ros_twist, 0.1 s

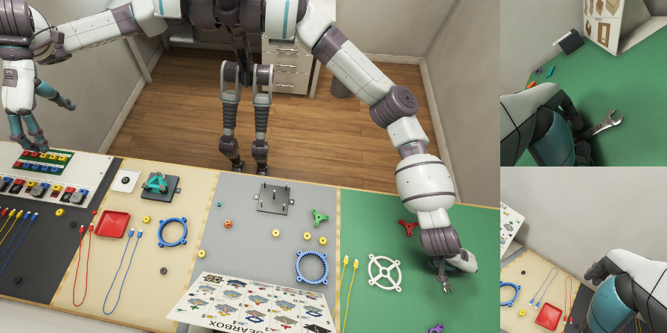R 630 -355 470, 0 0 -100, 100 0 0, 119, tips 21 -14 152, 30 130 154, 6 130 155. L 698 849 -1, 0 3 -100, 4 -100 -3, 12, tips 24 -36 133, 26 -81 135, 8 -54 93. Base. Camera 978 263 984, -50 -13 -85, -18 98 -4

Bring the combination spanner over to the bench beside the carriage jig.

right_twist: {linear: {x: 0.000, y: 0.000, z: 0.000}, angular: {x: 0.00, y: 0.00, z: 0.00}}
right_gripper: {position: 0.119}
right_thumb: {thumb_x: 0.000, thumb_y: 0.000, thumb_z: 0.000}
right_index: {index_x: 0.000, index_y: 0.000, index_z: 0.000}
right_middle: {middle_x: 0.000, middle_y: 0.000, middle_z: 0.000}
left_twist: {linear: {x: 0.000, y: -0.001, z: -0.004}, angular: {x: 0.00, y: 0.00, z: 0.00}}
left_gripper: {position: 0.006}
left_thumb: {thumb_x: 0.000, thumb_y: -0.025, thumb_z: 0.000}
left_index: {index_x: 0.007, index_y: 0.021, index_z: 0.000}
left_middle: {middle_x: 0.000, middle_y: 0.000, middle_z: 0.000}
cmd_vel: {linear: {x: 0.000, y: 0.000}, angular: {z: 0.00}}
